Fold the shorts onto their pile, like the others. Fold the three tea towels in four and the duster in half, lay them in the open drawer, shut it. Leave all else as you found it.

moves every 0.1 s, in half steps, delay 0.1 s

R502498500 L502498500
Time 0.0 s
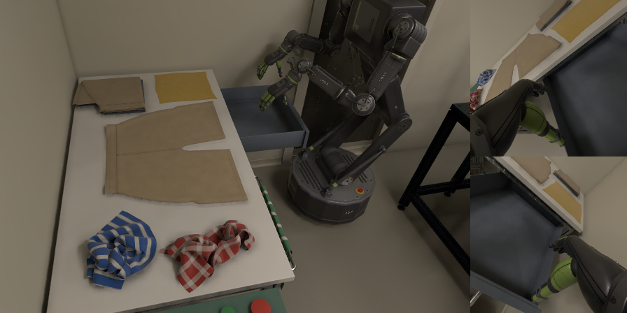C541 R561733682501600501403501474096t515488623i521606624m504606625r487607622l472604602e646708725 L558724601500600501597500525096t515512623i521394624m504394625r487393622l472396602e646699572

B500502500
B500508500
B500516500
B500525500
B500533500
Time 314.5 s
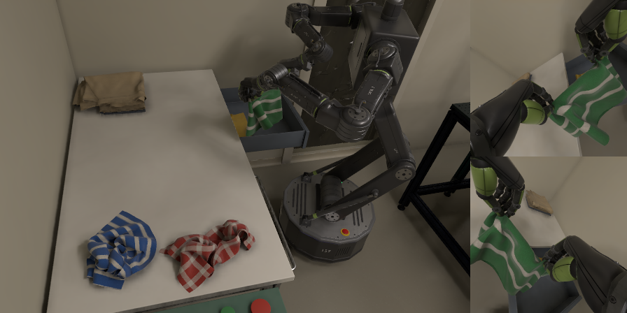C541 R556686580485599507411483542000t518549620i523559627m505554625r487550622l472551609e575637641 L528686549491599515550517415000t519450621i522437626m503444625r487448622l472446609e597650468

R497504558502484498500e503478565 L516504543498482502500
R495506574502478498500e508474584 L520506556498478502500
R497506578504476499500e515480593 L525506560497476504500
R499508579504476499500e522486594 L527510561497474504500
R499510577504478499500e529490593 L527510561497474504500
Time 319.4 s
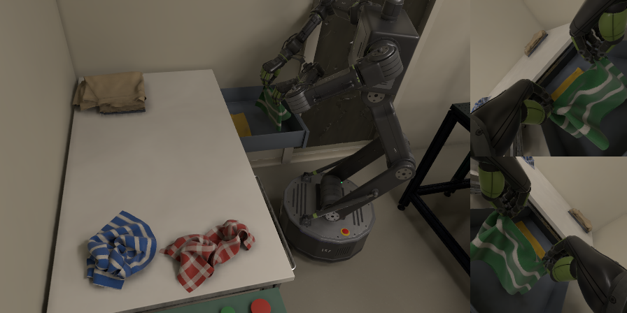C541 R556731656483598495417483446000t518550620i523559627m505554625r487550622l472551609e629648718 L567731616483598495599517498000t519450620i522437626m503444625r487448622l472446609e573681545

R534522505 L534522505
R526522502 L526524504
R512526500 L512526500
R495526495 L495526495
R481522493 L481522491
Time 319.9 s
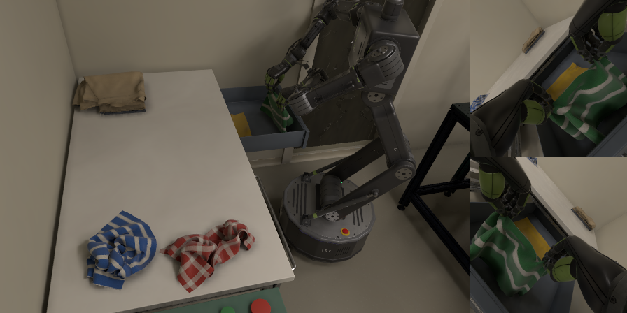C541 R562738657483598495417483446000t518549620i523559627m505554625r487550622l472551609e633653718 L573738617483598495598517498000t519450620i522437626m503444625r487448622l472446609e577686548

R473512490 L471514490
R467504489 L467506489e488488488
R464502487 L466502487
R464502487 L464500487
R465500489 L464500487
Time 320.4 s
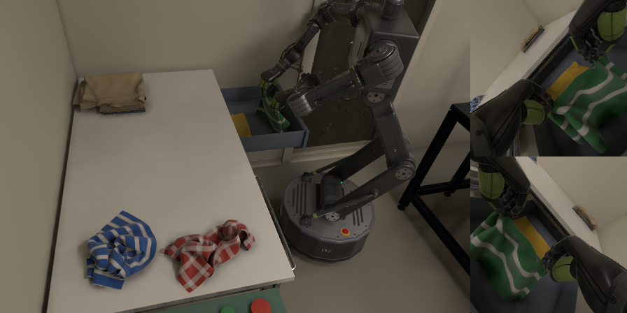C541 R554743655483598495417483446000t518549620i523559627m505554625r487550622l472551609e626656714 L566743615483598495599517498000t519450620i522437626m503444625r487448622l472446609e575684544

R465502489500500502500 L466502487500500502500
R465500489 L465502489
R467500489500500502500 L465500489500500502500
R473500490 L473500490e491488495
R483500491500500502500 L483500493
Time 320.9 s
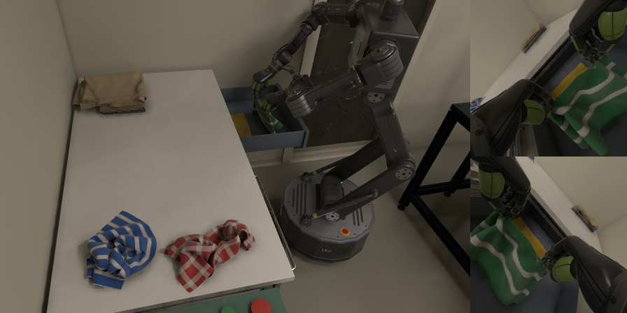C541 R544743652482598495417482446000t518549620i523559627m505554625r487550622l472551609e618657710 L555744612482598495598518497000t519450620i522437626m503444625r487448622l472446609e573682540

R493498495 L493498495
L498498498500500502500
L502498498
hold
hold
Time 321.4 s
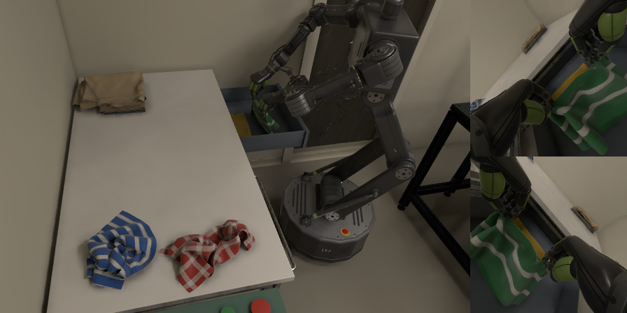C541 R542744651481598494418481446000t518549620i523559627m505554625r487550622l472551609e616658709 L553744611481598495598519497000t519450620i522437626m503444625r487448622l472446609e572681539

hold
hold
hold
hold
hold
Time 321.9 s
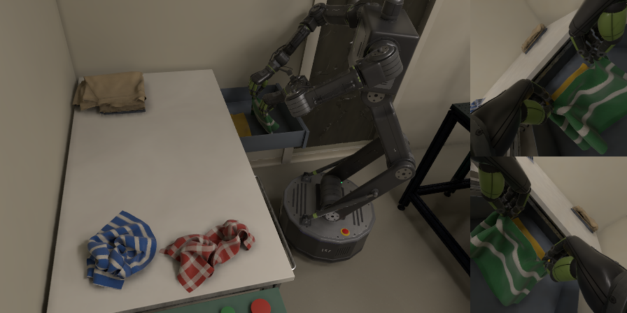C541 R542744651481598494418481447000t518549620i523559627m505554625r487550622l472551609e616658709 L553744611481598495598519497000t519450620i522437626m503444625r487448622l472446609e572681539

hold
hold
hold
hold
hold
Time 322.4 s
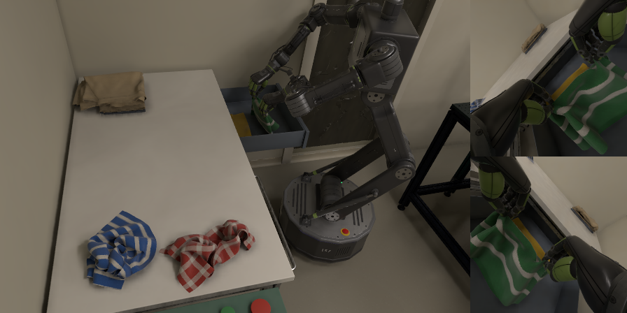C541 R542744651481598494418481447000t518549620i523559627m505554625r487550622l472551609e616658709 L553744611481598495598519497000t519450620i522437626m503444625r487448622l472446609e572681539

hold
hold
hold
hold
hold
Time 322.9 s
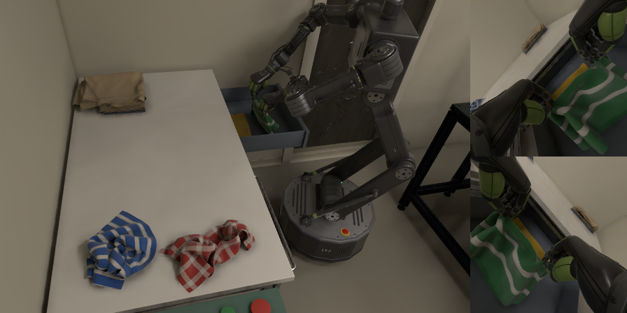C541 R542744651481598495418481447000t518549620i523559627m505554625r487550622l472551609e616658709 L553744611481598495598519497000t519450620i522437626m503444625r487448622l472446609e572681539

hold
hold
hold
hold
hold
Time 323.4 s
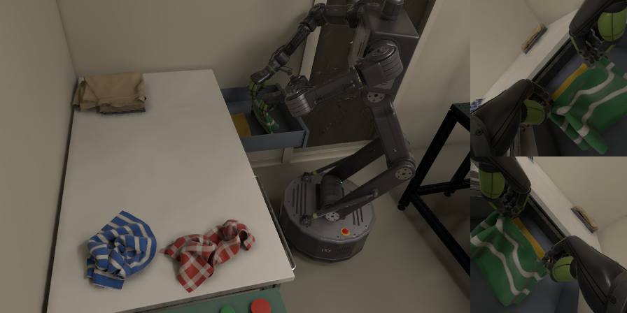C541 R542744651481598495418481446000t518549620i523559627m505554625r487550622l472551609e616658709 L553744611481598495598519497000t519450620i522437626m503444625r487448622l472446609e572681539

hold
hold
hold
hold
hold
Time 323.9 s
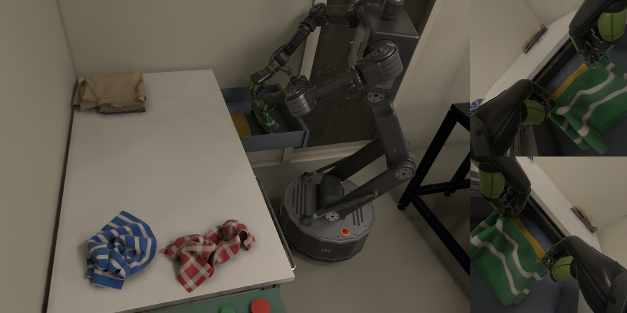C541 R542744651481598495418481446000t518549620i523559627m505554625r487550622l472551609e616658709 L553744611481598495598519497000t519450620i522437626m503444625r487448622l472446609e572681539

hold
hold
hold
hold
hold
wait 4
